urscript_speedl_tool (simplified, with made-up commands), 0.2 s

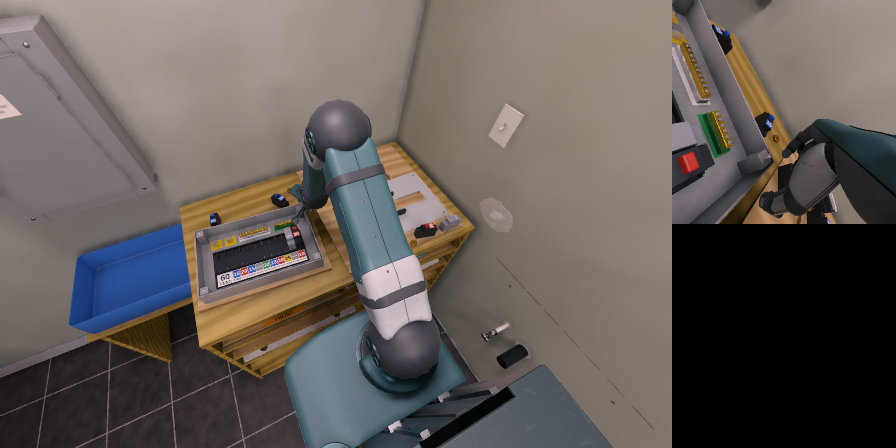R -116 761 645, 12 96 25, -62 -12 78, 36, tips 15 12 124, 15 83 125, 6 43 74. Base. Head -24 54. Camera 870, 0 81 59, 100 0 0

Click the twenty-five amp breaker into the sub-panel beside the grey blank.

speedl(in_tool([-0.176, 0.136, 0.095, -0.21, -0.90, -0.79]), a=5)
rq_move(159)
set_thumb([0.000, 0.000, 0.000])
set_index([0.000, 0.000, 0.000])
set_middle([0.000, 0.000, 0.000])
set_base([0.000, 0.000, 0.00])
set_head([0.00, 0.00])
